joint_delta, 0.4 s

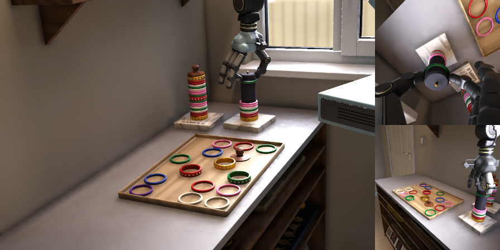R joints -9 30 -10 111 7 35 -84, 695 3 191, 8 -2 -100, 21 98 0, 51, tips 0 -39 164, 30 95 176, 0 36 166, -30 95 176. Torso joints 524. Camera -700 1263 671, 78 -54 -33, -59 -80 -8

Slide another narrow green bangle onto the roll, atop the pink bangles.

R479522497585495287520485t500508497i500501500m500488496r500500500
